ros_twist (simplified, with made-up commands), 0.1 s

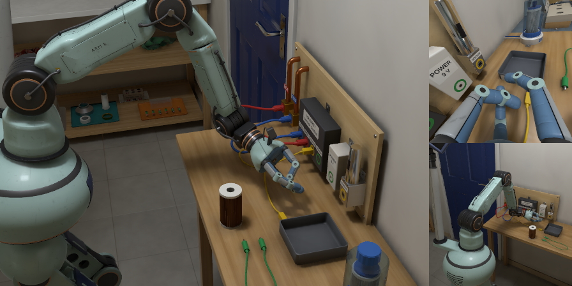R 533 -319 84, 36 -87 -33, -77 -8 -63, 24, tips 0 26 111, 15 8 146, -15 8 147. Base. Camera -37 -1307 920, 28 80 -53, 93 -35 -3

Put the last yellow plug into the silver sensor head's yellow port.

twist: {linear: {x: -0.047, y: 0.021, z: -0.022}, angular: {x: 0.56, y: -0.69, z: -0.78}}
gripper: {position: 0.025}
thumb: {thumb_x: 0.000, thumb_y: 0.000, thumb_z: 0.000}
index: {index_x: 0.000, index_y: 0.000, index_z: 0.000}
middle: {middle_x: 0.000, middle_y: 0.000, middle_z: 0.000}
cmd_vel: {linear: {x: 0.000, y: 0.000}, angular: {z: 0.00}}
